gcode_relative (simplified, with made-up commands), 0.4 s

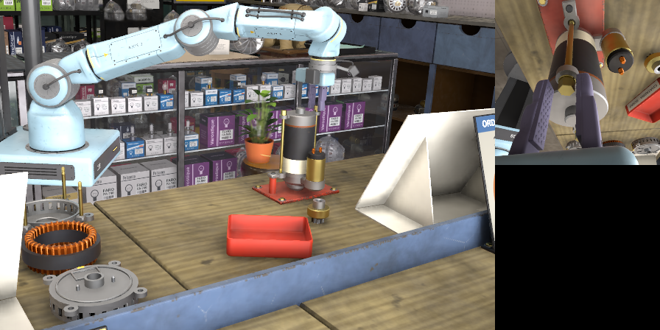R 760 -69 225, 0 -1 -100, 64 -77 0, 24. Base. Camera 615 -1601 527, -2 96 -29, 100 3 3

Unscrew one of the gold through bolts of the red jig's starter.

G91 G1 X-6.8 Y-1.6 Z0.1 A-0.1 B-0.3 C-40.4 S24.0
